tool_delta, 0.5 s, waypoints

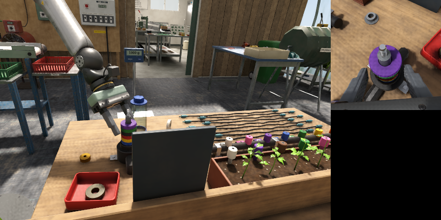R -104 295 500, 52 77 -38, -59 0 -81, 56. Camera 397, 2 42 91, 100 -6 0

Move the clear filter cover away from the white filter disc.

R494454416514464475500
